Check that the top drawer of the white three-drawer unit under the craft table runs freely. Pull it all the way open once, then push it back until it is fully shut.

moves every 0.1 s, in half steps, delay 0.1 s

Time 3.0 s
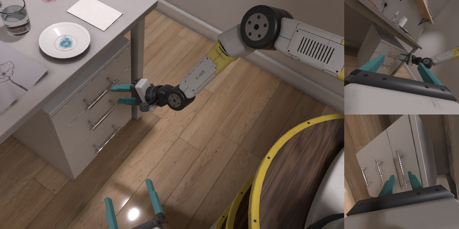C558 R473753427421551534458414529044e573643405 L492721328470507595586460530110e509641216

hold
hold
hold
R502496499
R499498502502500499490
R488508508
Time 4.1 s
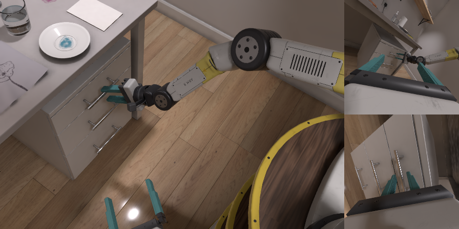C558 R463759432421551535457414528034e569653396 L492721328470507595586460530110e509641216

R480512512
R491506507500500500466
R496502501
R498498501
hold
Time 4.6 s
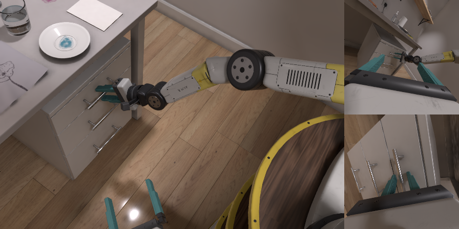C558 R458762434421551535457414528034e568663388 L492721328470507595586460530110e509641216

hold
R502498499
hold
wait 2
R510496493500500500500
R524496483498498499500
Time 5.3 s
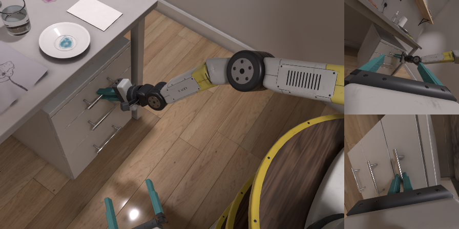C558 R458763434421551535457414529012e568663387 L492721328470507595586460530110e509641216

R547496468495496497500
R571498451493494496500e524442564
R586498438490494494500e533442565
R588498438488494493500e534452555
R590498437488492493500
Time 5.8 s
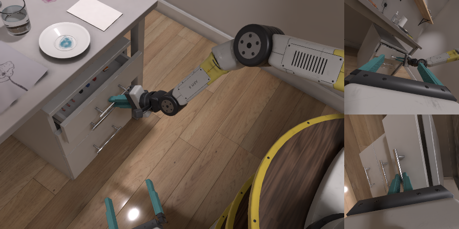C558 R472763424422555532454417531012e572650400 L492721328470507595587460530110e509641216

R590500437488492493500
R590500437488494495500e535474536
R592500437488494493500e539480535
R594500436486494494500 L502498499
R594500436486494494500
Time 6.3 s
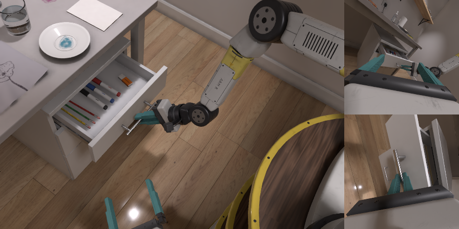C558 R497763407425562523448423536012e580641410 L492721328470507595587460530110e509641216

R594500436486494494500e538490525
R594500436486494494500e540496524
R596502435486494494500e539500522
R598502435488494493500e538502518
R598502435488494493500e538506516
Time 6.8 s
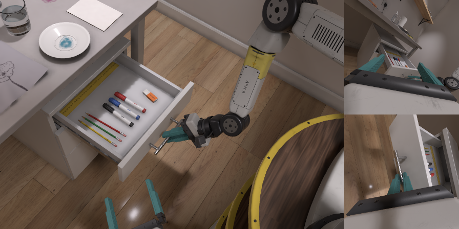C558 R522763390428568512441430540012e589638416 L492721328470507595587460530110e509641216

R597502437488494493500e537508514
R591502441488494493500e535510513
R586502445490496493500e532512510
R572502455492496494500
R557502465493496496500
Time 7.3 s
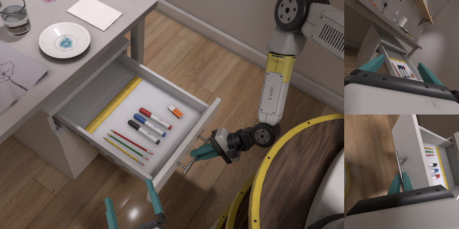C558 R545763373431573503436438544012e598641420 L492721328470507595586460530110e509641216

R538502479
R527502486496498499500
hold
R513502496
R513502496498498499500
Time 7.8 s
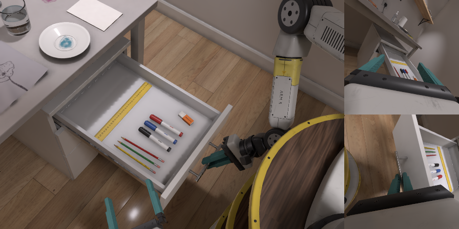C558 R553763368433574500434440545012e600643420 L492721328470507595586460530110e509641216

hold
R512502499
R503502503
R489502513500500500500e501494502
R462502534505502503500e492492500
R436502551508504506500e478488496
R418500565510504507500e471488492
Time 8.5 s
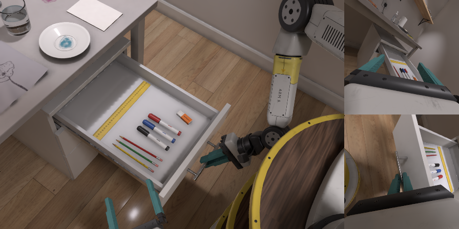C558 R550763370433574500434440545012e599641420 L492721328470507595587460530110e509641216

R413500568512506507500e468492488
R409500569514508506500e467496486
R411500569512508507500
R411500569512508507500
R411498569512508507500e464504481
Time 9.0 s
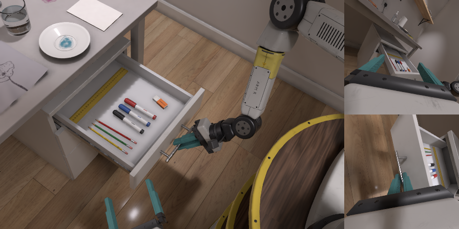C558 R526763386428569508439432542012e592638418 L492721328470507595586460530110e509641217

R413498566512508507500e470510481
R413498566512508507500e467512478
R413498566512508507500e464516475
R413498566510508507500e465520472
R414496564510508507500e465522470
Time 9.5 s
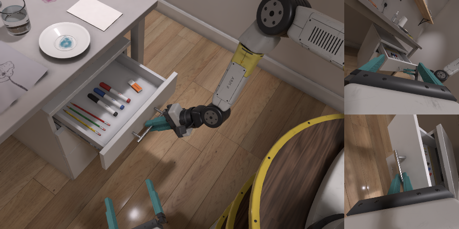C558 R501763404425564518446425537012e583640412 L492721328470507595586460530110e509641216

R414496564510508507500e465528466
R414496564512508507500e466536462
R414496564512508507500e467542457
R421496560510508506500e468544453
R428496554510508506500e469548450
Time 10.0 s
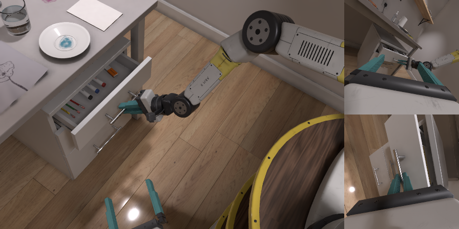C558 R477763421422557527452418533012e575648404 L492721328470507595586460530110e509641216

R440496544509506504500
R452496534507504504500
R466496526507504504500
R474496520
R483496513
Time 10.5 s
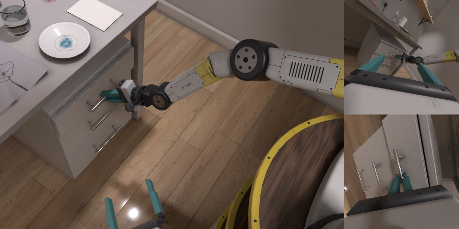C558 R461763432421552532456415530012e569660392 L492721328470507595586460530110e509641216

R493496506504504501500
R497496503
hold
hold
R499496502502500501522
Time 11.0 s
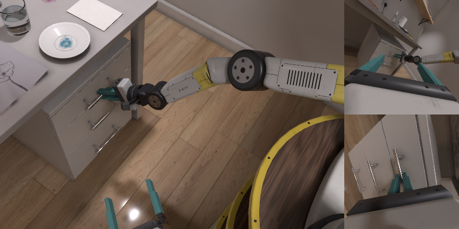C558 R458763434421551534457414529012e568663388 L492721328470507595586460530110e509641216

R500496500
R502496499
hold
R512492492
R526482489500500500540
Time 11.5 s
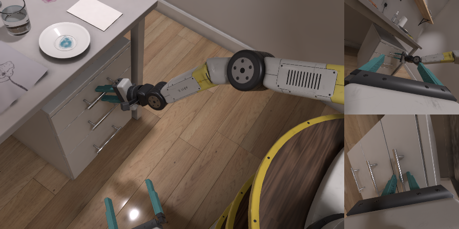C558 R458762434421550535458414528034e568664388 L492721328470507595586460530110e509641216

R545468481500500500540
R563458472500500500540
R572454469500500500536e526420561
R570454470e529432552
R557462475
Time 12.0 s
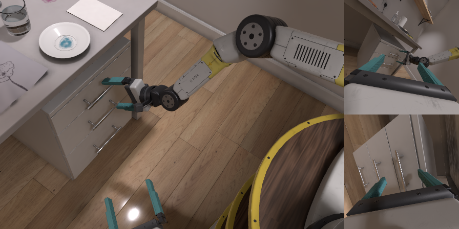C558 R471754428421550535458414528110e572645403 L492721328470507595587460530110e509641216

R543472482
R522486490
R507494496
hold
hold
